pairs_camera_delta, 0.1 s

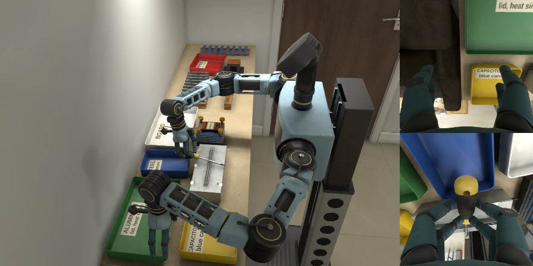R -43 82 1432, 28 80 53, 36 -60 72, 24, tips 19 -20 129, 19 20 130, -19 12 129, -19 -12 130. L -108 311 1052, 5 77 63, 15 -63 76, 112, tips 19 66 131, 19 -66 131, -19 -66 131, -19 66 131. Base. Camera 1069, -5 -77 -64

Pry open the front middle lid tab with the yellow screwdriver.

R: position x=+7 y=-4 z=-7 rotation rx=+1.3 ry=-2.1 rz=+1.7 grip=-15 thumb thumb_x=+0 thumb_y=+40 thumb_z=-26 index index_x=+0 index_y=-51 index_z=-60 middle middle_x=+0 middle_y=-46 middle_z=-45 ring ring_x=+1 ring_y=+46 ring_z=-40 | L: position x=+2 y=+0 z=-1 rotation rx=+0.0 ry=-0.1 rz=+0.1 | base forward=+0 left=+0 turn_left=+0.0
